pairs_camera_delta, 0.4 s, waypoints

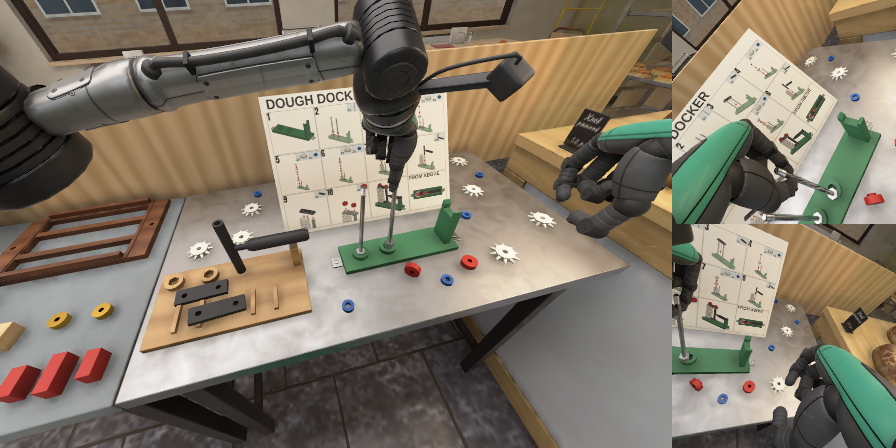R 269 -12 285, -13 68 72, 30 -66 69, 15, tips 17 25 106, 17 68 108, 6 44 74, -10 40 66, -21 40 59. L 97 -73 398, 5 72 69, -29 67 -68, 0, tips 15 -36 124, 17 -54 126, 6 -45 62, -10 -42 56, -22 -41 51. Base. Head 8 28. Camera 412, -4 -72 -69

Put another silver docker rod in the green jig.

R: position x=-1 y=+0 z=+0 rotation rx=+0.0 ry=+0.0 rz=-0.1 grip=+1 thumb thumb_x=+0 thumb_y=-1 thumb_z=+0 index index_x=+0 index_y=+0 index_z=+0 middle middle_x=+0 middle_y=+0 middle_z=+0 ring ring_x=+0 ring_y=+0 ring_z=+0 little little_x=+0 little_y=+0 little_z=+0 | L: position x=+5 y=+5 z=+1 rotation rx=+0.0 ry=+0.2 rz=-0.1 thumb thumb_x=+1 thumb_y=-8 thumb_z=-2 index index_x=+2 index_y=+8 index_z=-3 middle middle_x=+0 middle_y=+0 middle_z=+0 ring ring_x=+0 ring_y=+0 ring_z=+0 little little_x=+1 little_y=+0 little_z=+0
